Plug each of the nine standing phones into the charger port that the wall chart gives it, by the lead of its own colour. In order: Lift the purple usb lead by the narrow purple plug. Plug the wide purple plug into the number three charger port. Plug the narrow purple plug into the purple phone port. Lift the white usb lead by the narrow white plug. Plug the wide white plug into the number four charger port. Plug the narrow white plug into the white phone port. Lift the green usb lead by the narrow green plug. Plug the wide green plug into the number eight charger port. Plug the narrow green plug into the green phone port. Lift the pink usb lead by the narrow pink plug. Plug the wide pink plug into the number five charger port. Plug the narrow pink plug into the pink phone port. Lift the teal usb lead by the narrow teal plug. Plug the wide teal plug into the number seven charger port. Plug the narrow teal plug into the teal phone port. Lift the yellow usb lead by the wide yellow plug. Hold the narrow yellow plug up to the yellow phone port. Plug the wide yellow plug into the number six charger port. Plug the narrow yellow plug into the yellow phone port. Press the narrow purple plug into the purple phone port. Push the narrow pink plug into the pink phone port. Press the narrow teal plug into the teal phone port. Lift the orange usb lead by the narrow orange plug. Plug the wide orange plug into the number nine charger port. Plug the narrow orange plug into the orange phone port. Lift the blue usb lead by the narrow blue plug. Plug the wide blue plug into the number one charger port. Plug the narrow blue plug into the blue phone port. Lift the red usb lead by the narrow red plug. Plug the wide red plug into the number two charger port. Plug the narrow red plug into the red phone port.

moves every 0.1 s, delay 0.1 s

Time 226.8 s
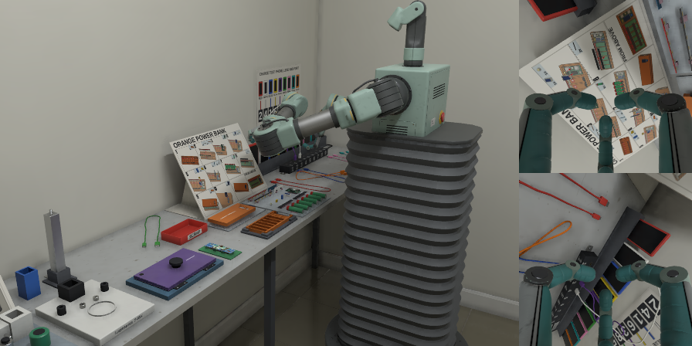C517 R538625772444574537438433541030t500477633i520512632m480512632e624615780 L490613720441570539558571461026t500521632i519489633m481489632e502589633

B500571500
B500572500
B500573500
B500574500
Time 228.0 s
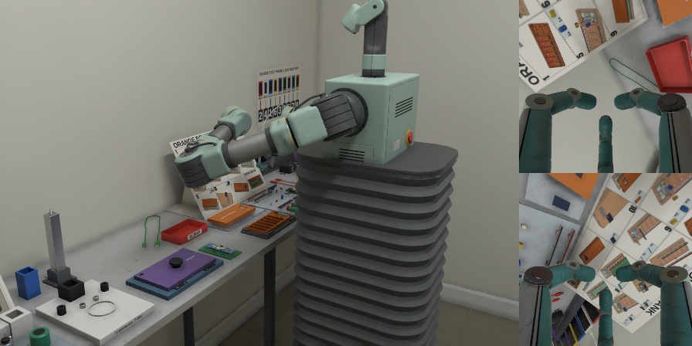C517 R488624696444574537438433541030t500477633i520512632m480512632e574615704 L440614644441570539559571461026t500521632i519489633m481489632e452589558

B500559500
B500555500
B500551500
B500547500
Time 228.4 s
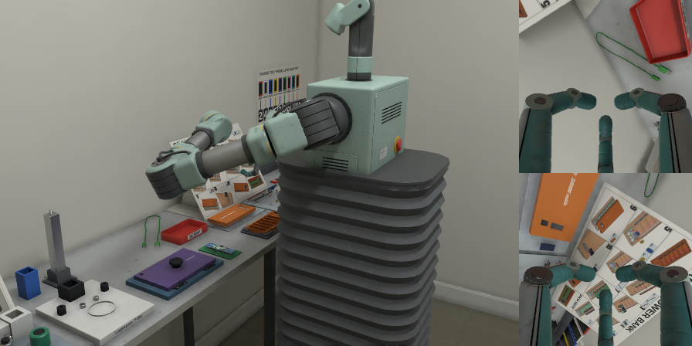C517 R474624676444574537438433541030t500477633i520512632m480512632e561615684 L426614624441570539559571461026t500521632i519489633m481489632e438589538

B500543500
B500538499
B500532500
B500527500
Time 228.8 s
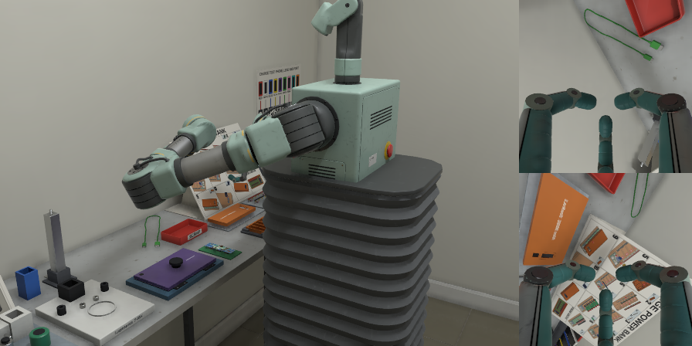C517 R465624662444574537438433541030t500477633i520512632m480512632e552615670 L417614610441570539559571461026t500521632i519489633m481489632e429589524

B500522500
B500516500
B500510500
B500505500
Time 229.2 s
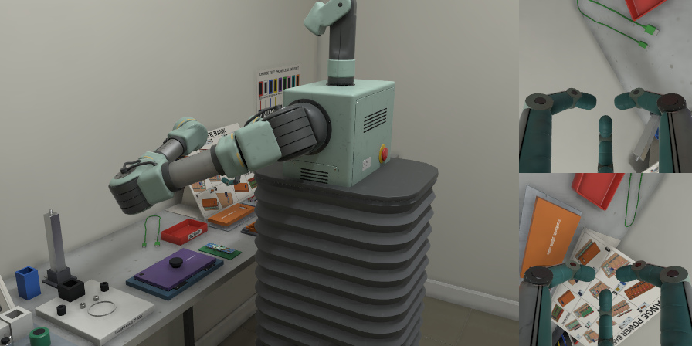C517 R461624656444574537438433541030t500477633i520512632m480512632e548615664 L413614604441570539559571461026t500521632i519489633m481489632e425589518

hold
hold
hold
hold
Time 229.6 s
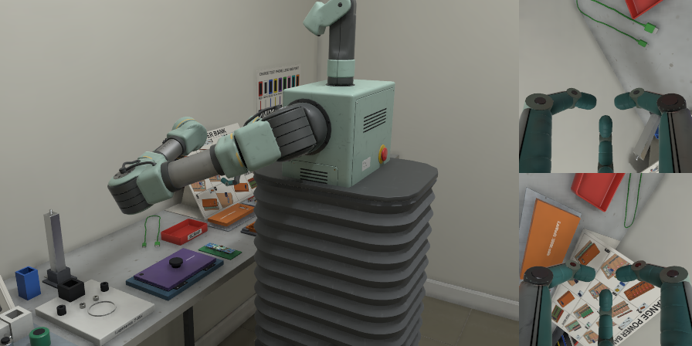C517 R461625656444574537438433541030t500477633i520512632m480512632e548615664 L414613605441570539558571461026t500521632i519489633m481489632e425589518

hold
R501493499501500501500t500497500i502501500m497501500 L498505502496504496500
R501486500501500502500 L495514507491508492500
R502475502502500503500 L491529512485514485500
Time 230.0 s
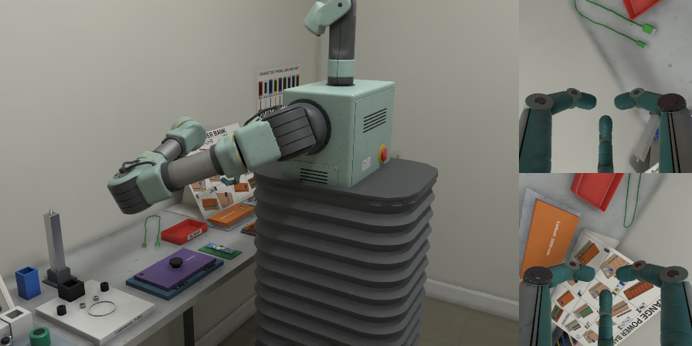C517 R461623656443573538439432541033t500475633i521512632m479512632e547615664 L413616605445574538559567455026t500521632i519489633m481489632e425588518

R502468503503500504500 L489544516481517480500
R502464503503500504500 L488555516480516476500
R501465502503500504500 L489561516481512476500
R501475501 L492562513482508479500
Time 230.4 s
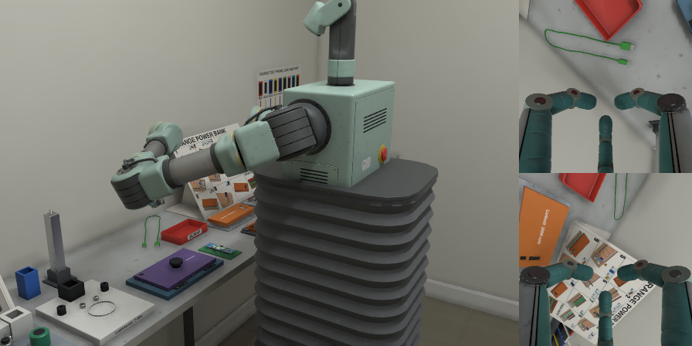C517 R462612657440569540442428539035t500474633i522513632m478513633e544610667 L409634611473593526563537432027t500521632i518489632m481489632e427589526

L494560510484504482500
L496550506487501487500
L497538503491500491500
L499522501
